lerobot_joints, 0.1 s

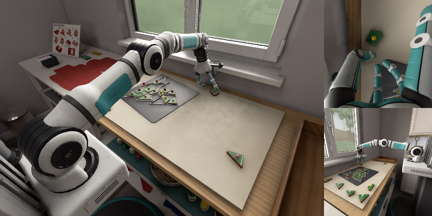R joints -3 70 34 -11 68 -125, 844 1 83, 14 -17 -98, -65 73 -22, 25, tips 0 -21 146, 113 -37 129, 12 16 146, -12 16 146, -110 -35 132. Torso joints 624. Base. Camera 47 -381 613, 56 53 -63, 64 -76 -7
{"j1.pos": -3.2, "j2.pos": 70.2, "j3.pos": 34.3, "j4.pos": -10.7, "j5.pos": 67.9, "j6.pos": -124.9, "grip.pos": 16, "thumb_x.pos": 0.0, "thumb_y.pos": -20.7, "thumb_z.pos": 146.2, "index_x.pos": 113.0, "index_y.pos": -36.8, "index_z.pos": 129.0, "middle_x.pos": 11.6, "middle_y.pos": 16.3, "middle_z.pos": 146.3, "ring_x.pos": -12.4, "ring_y.pos": 16.5, "ring_z.pos": 146.4, "little_x.pos": -110.4, "little_y.pos": -34.7, "little_z.pos": 131.5, "t1.pos": 623.7, "forward.pos": 0.0, "left.pos": 0.0, "turn_left.pos": 0.0}

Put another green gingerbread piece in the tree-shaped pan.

{"j1.pos": -0.2, "j2.pos": 70.0, "j3.pos": 35.2, "j4.pos": -8.2, "j5.pos": 63.2, "j6.pos": -144.0, "grip.pos": 16, "thumb_x.pos": 0.0, "thumb_y.pos": -21.2, "thumb_z.pos": 147.1, "index_x.pos": 112.4, "index_y.pos": -36.3, "index_z.pos": 129.8, "middle_x.pos": 11.4, "middle_y.pos": 16.3, "middle_z.pos": 147.0, "ring_x.pos": -12.4, "ring_y.pos": 16.3, "ring_z.pos": 146.3, "little_x.pos": -112.5, "little_y.pos": -36.4, "little_z.pos": 129.3, "t1.pos": 623.7, "forward.pos": 0.1, "left.pos": 0.0, "turn_left.pos": 0.0}
